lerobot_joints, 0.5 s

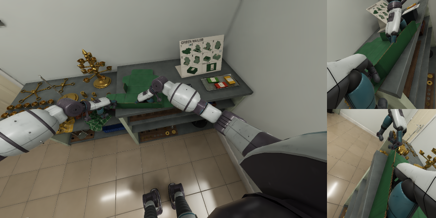R joints 49 26 -47 92 61 -65 -35, 657 -3 0, 3 -1 -100, 27 96 0, 27, tips 24 25 132, 25 90 133, 8 54 93. L joints 60 62 -69 104 72 -32 -10, 643 245 38, 8 -9 -99, -68 72 -12, 28, tips 24 -24 133, 25 -91 135, 9 -54 93. Torso joints 529. Base. Camera 141 -17 693, 54 -13 -83, -24 -97 0
{"right_j1.pos": 49.5, "right_j2.pos": 26.4, "right_j3.pos": -47.4, "right_j4.pos": 91.7, "right_j5.pos": 60.9, "right_j6.pos": -65.3, "right_j7.pos": -35.3, "right_grip.pos": 22, "right_thumb_x.pos": 24.3, "right_thumb_y.pos": 24.9, "right_thumb_z.pos": 132.2, "right_index_x.pos": 25.1, "right_index_y.pos": 89.8, "right_index_z.pos": 132.7, "right_middle_x.pos": 8.4, "right_middle_y.pos": 53.8, "right_middle_z.pos": 92.6, "left_j1.pos": 59.6, "left_j2.pos": 61.7, "left_j3.pos": -68.8, "left_j4.pos": 103.8, "left_j5.pos": 72.0, "left_j6.pos": -32.3, "left_j7.pos": -10.0, "left_grip.pos": 23, "left_thumb_x.pos": 23.9, "left_thumb_y.pos": -24.3, "left_thumb_z.pos": 133.4, "left_index_x.pos": 24.7, "left_index_y.pos": -90.7, "left_index_z.pos": 135.2, "left_middle_x.pos": 8.5, "left_middle_y.pos": -54.0, "left_middle_z.pos": 93.3, "t1.pos": 529.1, "forward.pos": 0.0, "left.pos": 0.0, "turn_left.pos": 0.0}

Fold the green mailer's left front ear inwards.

{"right_j1.pos": 49.3, "right_j2.pos": 26.0, "right_j3.pos": -47.9, "right_j4.pos": 90.4, "right_j5.pos": 60.8, "right_j6.pos": -64.7, "right_j7.pos": -36.5, "right_grip.pos": 25, "right_thumb_x.pos": 23.3, "right_thumb_y.pos": 24.8, "right_thumb_z.pos": 135.4, "right_index_x.pos": 23.1, "right_index_y.pos": 96.4, "right_index_z.pos": 139.2, "right_middle_x.pos": 8.5, "right_middle_y.pos": 53.9, "right_middle_z.pos": 92.7, "left_j1.pos": 59.4, "left_j2.pos": 54.7, "left_j3.pos": -65.4, "left_j4.pos": 104.3, "left_j5.pos": 50.6, "left_j6.pos": -39.4, "left_j7.pos": 16.2, "left_grip.pos": 19, "left_thumb_x.pos": 23.9, "left_thumb_y.pos": -28.3, "left_thumb_z.pos": 133.5, "left_index_x.pos": 24.7, "left_index_y.pos": -85.8, "left_index_z.pos": 135.0, "left_middle_x.pos": 8.5, "left_middle_y.pos": -54.0, "left_middle_z.pos": 93.4, "t1.pos": 528.0, "forward.pos": 0.0, "left.pos": 0.0, "turn_left.pos": 0.0}
